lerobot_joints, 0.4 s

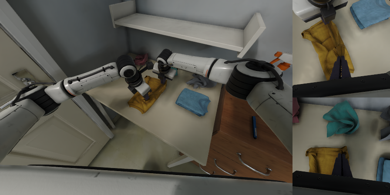R joints 84 7 -100 54 -111 67 -99, 674 -88 832, 39 -10 -92, -45 -89 -9, 2. L joints 65 25 -70 101 61 -83 22, 500 23 868, 25 -25 -94, -73 -68 -1, 3. Torso joints 346. Base. Head 3 52. Camera 145 4 1309, 62 3 -78, 5 -100 0
{"right_j1.pos": 83.6, "right_j2.pos": 7.4, "right_j3.pos": -99.9, "right_j4.pos": 53.8, "right_j5.pos": -111.3, "right_j6.pos": 67.4, "right_j7.pos": -98.6, "right_grip.pos": 2, "left_j1.pos": 64.9, "left_j2.pos": 25.4, "left_j3.pos": -70.0, "left_j4.pos": 100.7, "left_j5.pos": 60.9, "left_j6.pos": -82.9, "left_j7.pos": 21.7, "left_grip.pos": 2, "t1.pos": 346.1, "forward.pos": 0.0, "left.pos": 0.0, "turn_left.pos": 0.0, "pan.pos": 3.0, "tilt.pos": 51.5}

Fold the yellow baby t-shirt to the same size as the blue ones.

{"right_j1.pos": 83.6, "right_j2.pos": 7.4, "right_j3.pos": -99.9, "right_j4.pos": 53.7, "right_j5.pos": -111.3, "right_j6.pos": 67.4, "right_j7.pos": -98.6, "right_grip.pos": 3, "left_j1.pos": 66.0, "left_j2.pos": 21.2, "left_j3.pos": -70.0, "left_j4.pos": 102.1, "left_j5.pos": 58.3, "left_j6.pos": -87.5, "left_j7.pos": 33.3, "left_grip.pos": 2, "t1.pos": 346.1, "forward.pos": -0.2, "left.pos": 0.0, "turn_left.pos": 0.0, "pan.pos": 3.1, "tilt.pos": 51.4}
